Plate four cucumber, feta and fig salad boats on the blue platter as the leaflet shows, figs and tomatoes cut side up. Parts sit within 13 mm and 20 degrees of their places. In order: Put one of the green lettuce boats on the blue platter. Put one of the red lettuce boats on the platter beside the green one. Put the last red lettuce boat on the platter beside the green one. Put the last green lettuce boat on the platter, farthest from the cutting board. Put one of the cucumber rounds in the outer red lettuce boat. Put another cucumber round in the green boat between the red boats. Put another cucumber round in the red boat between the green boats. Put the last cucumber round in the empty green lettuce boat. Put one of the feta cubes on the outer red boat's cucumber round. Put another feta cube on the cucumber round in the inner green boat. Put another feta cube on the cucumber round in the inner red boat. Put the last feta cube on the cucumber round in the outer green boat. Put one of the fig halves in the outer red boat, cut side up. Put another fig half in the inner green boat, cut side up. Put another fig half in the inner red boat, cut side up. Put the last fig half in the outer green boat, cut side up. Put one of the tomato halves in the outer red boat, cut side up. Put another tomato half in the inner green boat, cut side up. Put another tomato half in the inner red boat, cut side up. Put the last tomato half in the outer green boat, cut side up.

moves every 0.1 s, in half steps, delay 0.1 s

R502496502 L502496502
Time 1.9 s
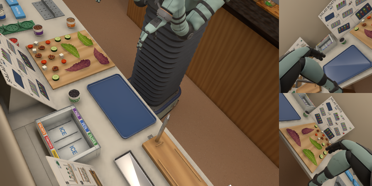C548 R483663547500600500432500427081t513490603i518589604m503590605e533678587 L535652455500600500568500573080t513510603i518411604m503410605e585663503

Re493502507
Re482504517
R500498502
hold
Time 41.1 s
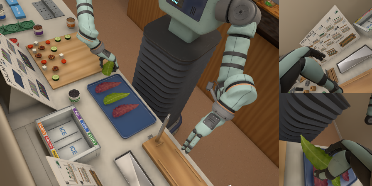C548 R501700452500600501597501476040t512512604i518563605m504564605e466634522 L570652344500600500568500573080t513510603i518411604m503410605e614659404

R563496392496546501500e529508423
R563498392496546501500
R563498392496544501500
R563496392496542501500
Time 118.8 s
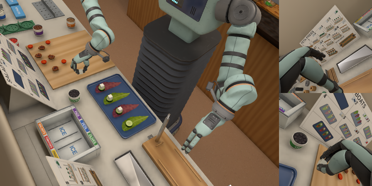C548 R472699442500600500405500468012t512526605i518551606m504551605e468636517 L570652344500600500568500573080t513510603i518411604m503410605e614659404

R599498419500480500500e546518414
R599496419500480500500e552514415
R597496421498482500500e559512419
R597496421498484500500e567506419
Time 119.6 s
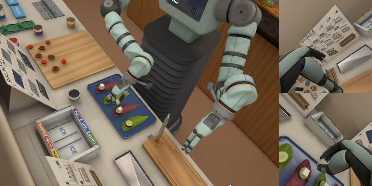C548 R516700405500600501417500444012t512526605i518551606m504551605e499639481 L570652344500600500568500573080t513510603i518411604m503410605e614659404

R572512441498490500500e587472443
R545524465498494498500e565478462
R520520483498496498500e538490482
hold
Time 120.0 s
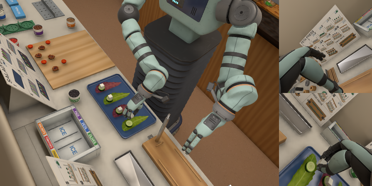C548 R528704395500600501420500439012t512526605i518551606m504551605e512635473 L570652344500600500568500573080t513510603i518411604m503410605e614659404

hold
hold
R501498504498500500500
hold
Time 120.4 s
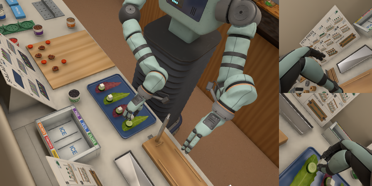C548 R528705395500600500421500439012t512526605i518551606m504551605e513635472 L570652344500600500568500573080t513510603i518411604m503410605e614659404

hold
hold
hold
R497496505
hold
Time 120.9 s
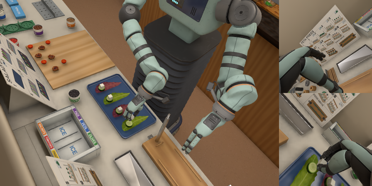C548 R528705395500600500421500439012t512526605i518551606m504551605e513635472 L570652344500600500568500573080t513510603i518411604m503410605e614659404

hold
hold
R501514504
R501532506
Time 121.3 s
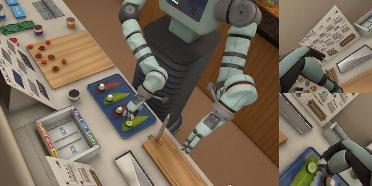C548 R528706395500600500421500439012t512526605i518551606m504551605e514636472 L570652344500600500568500573080t513510603i518411604m503410605e614659404

R501536504
R499532504500500500500
R499518504
hold
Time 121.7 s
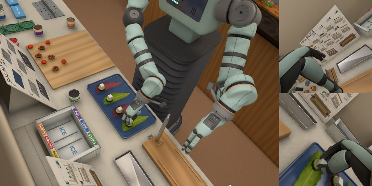C548 R527713395500600500421500439012t512526605i518551606m504551605e518639473 L570652344500600500568500573080t513510603i518411604m503410605e614659404

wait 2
R501498504t500504499i500497499m500498499
Rt500499500i500499500m500499500
Ri500501500m500501500
Rt500499500i500502500m500502500
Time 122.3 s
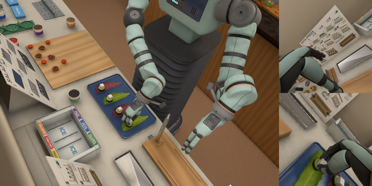C548 R528714395500600500421500439014t512525605i518551606m504551605e518639473 L570652344500600500568500573080t513510603i518411604m503410605e614659404

Rt500498500i500503500m500503500
R500494502t500497500i500503500m500503500
R501478504t500496500i500506500m500504500
R497460507t500498500i500504500
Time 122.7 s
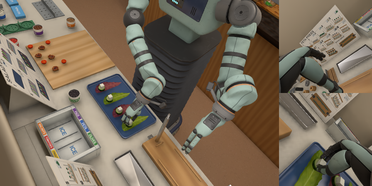C548 R528713395500600500421500439020t512522605i518555606m504555605e517639473 L570652344500600500568500573080t513510603i518411604m503410605e614659404

R478442517
R458434532500498500500i500500499m500501500e414466517
R431452553500496500500e398470533
R411474568502496500500e395480554
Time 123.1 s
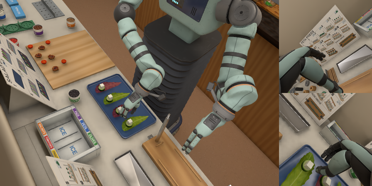C548 R521701400500600499422499438024t512521605i518557605m504557605e499633478 L570652344500600500569500573080t513510603i518411604m503410605e614659404

R404488575502496500500e401486565
R402494575502496500500e410484572
R402498575502496500500e420484577
R402500575502494500500e429482579
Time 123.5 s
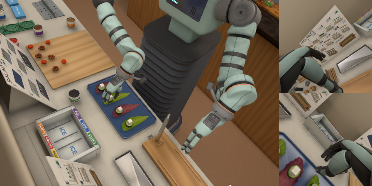C548 R500699416500600499424499435024t512521605i518557605m504557605e478629493 L570652344500600500569500573080t513510603i518411604m503410605e614659404

R402500575502494500500e435478582
R402498573502496500500e446478583
R402498573500496500500e454476584
R402496573500494500500
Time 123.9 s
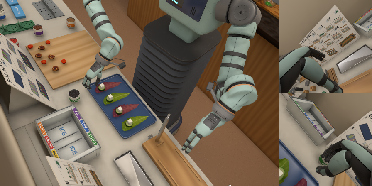C548 R478699431500600500426500432024t512521605i518557605m504557605e465624512 L570652344500600500569500573080t513510603i518411604m503410605e614659404

R404498575502494500500
R404498575502494500500
R404496573500496500500e482468571
R405498571500496500500e489470560
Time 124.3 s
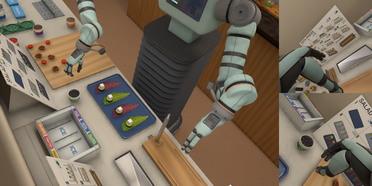C548 R456699448500600500430500429024t512521605i518557605m504557605e459618530 L570652345500600500569500573080t513510603i518411604m503410605e614659404

R411502568500496500500e493478552
R418508563
R444518543500498500500
R469526523
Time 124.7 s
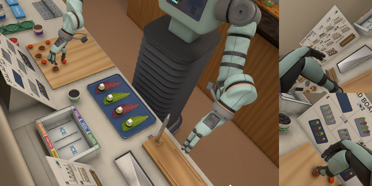C548 R438701460500600500431500427024t512521605i518557605m504557605e458615539 L570652345500600500568500573080t513510603i518411604m503410605e614659404

R489516510
R499502504
hold
hold
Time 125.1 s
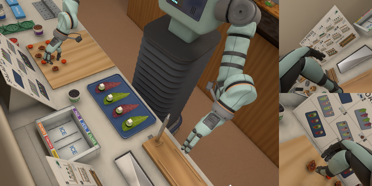C548 R434705463500600500432500427024t512521605i518557605m504557605e459617540 L570652344500600500568500573080t513510603i518411604m503410605e614659404

hold
hold
R504498499
R506498497
hold
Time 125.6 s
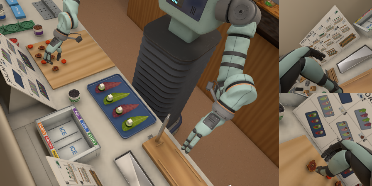C548 R434705463500600500432500427024t512521605i518557605m504557605e459617540 L570652345500600500568500573080t513510603i518411604m503410605e614659404

hold
hold
R500508502t501495499i500505500m500506500
R500520502t501490499i500510500m500510500
R502534502t500491500
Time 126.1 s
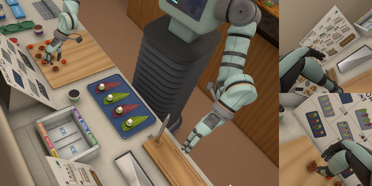C548 R434706463500600500432500427029t513519604i518560605m504560605e459619539 L570652345500600500568500573080t513510603i518411604m503410605e614659404

R502542502
R500536502
R500524502
R502512502
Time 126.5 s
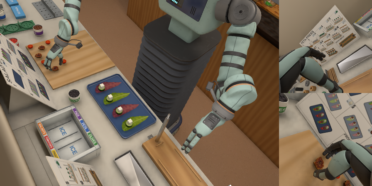C548 R434714463500600500432500427044t512511605i518567605m504567605e460624537 L570652345500600500568500573080t513510603i518411604m503410605e614659404

hold
hold
Rt500505500i500498500m500497500
Rt500510500i500492500m500492500
Rt500512500i500488500m500488500
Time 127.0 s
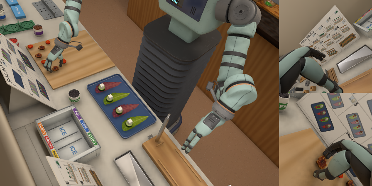C548 R434716463500600500432500427040t512513605i518566605m504566605e461626537 L570652345500600500568500573080t513510603i518411604m503410605e614659404

Rt500502500i500499500m500499500
Rt501505499i499499500m500501500
Rt501506498i499498499m500502499
R502494500t501507498i499494499m500498499
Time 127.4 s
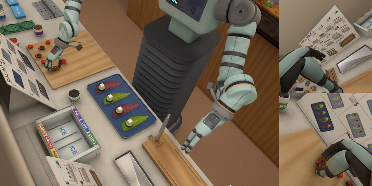C548 R434716463500600500432500427030t512519605i518562605m504561605e461626537 L570652345500600500568500573080t513510603i518411604m503410605e614659404

R502480500t501505499i500494499
R504460501498498500500t500503500
R516438498498490500500e489452510
R535428493500482500500t500504499m500499500
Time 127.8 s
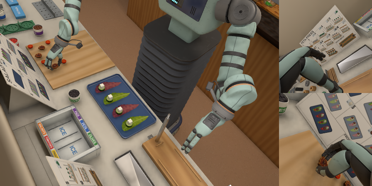C548 R435710463500600499433499426026t513521604i518560605m504559604e459620539 L570652345500600500568500573080t513510603i518411604m503410605e614659404

R569440486502472500500t500505499
R600462479502462500500i500496499m500498500
R614480475500456500500
R616492475500452498500
